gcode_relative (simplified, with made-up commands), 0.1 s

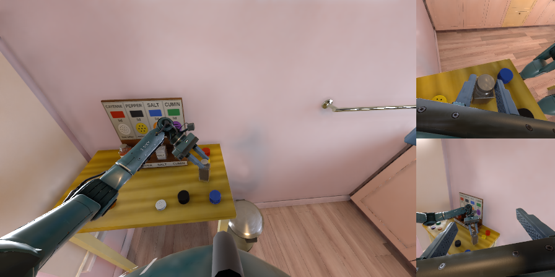R 300 -256 1367, 67 74 -7, 72 -63 28, 110. L 500 65 1017, -26 -75 -60, -95 32 1, 36. Base. Camera 115 8 1444, 78 8 -62, 10 -100 0

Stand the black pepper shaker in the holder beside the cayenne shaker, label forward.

T2 G91 G1 X2.0 Y4.7 Z11.9 A0.1 B0.1 C3.4 S0.0
